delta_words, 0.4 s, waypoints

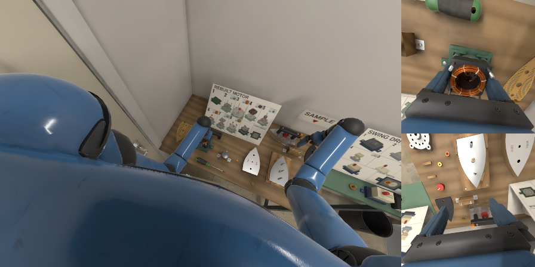R 570 691 265, 0 100 0, -91 0 42, 94. L 18 846 381, 0 100 0, -91 0 41, 78. Base. Camera 903, 0 89 46, 100 0 0

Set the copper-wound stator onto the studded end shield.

R right 0 L right 0 tipaway 0 open 16 B500500500
